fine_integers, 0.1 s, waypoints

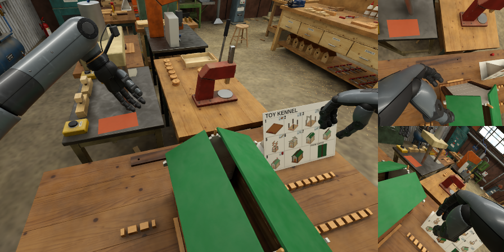R 475 -375 452, 0 1 -100, 90 43 0, 22, tips 16 27 124, 25 66 124, 6 66 125, -14 66 121. L 622 161 447, -45 -74 -49, -54 -21 81, 72, tips 17 -2 124, 28 -91 125, 6 -91 125, -17 -91 121. Base. Head 0 43. Camera 133 0 778, 73 0 -68, 0 -100 0
47504,-37529,45198,-16802,-26502,-63,2233,1649,2718,12377,2526,6611,12441,560,6591,12453,-1430,6626,12120,62163,16103,44681,18802,-9109,-1104,7196,1676,-231,12369,2756,-9054,12468,560,-9099,12477,-1654,-9095,12101,0,0,0,8,7493

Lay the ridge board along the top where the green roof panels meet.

47548,-37591,45201,-16831,-26477,-62,2294,1656,2732,12400,2494,6714,12510,560,6564,12455,-1458,6629,12118,65131,20228,37152,20641,-11530,-638,7189,1695,-299,12369,2735,-9075,12467,560,-9072,12469,-1611,-9116,12100,18,0,-11,8,7591
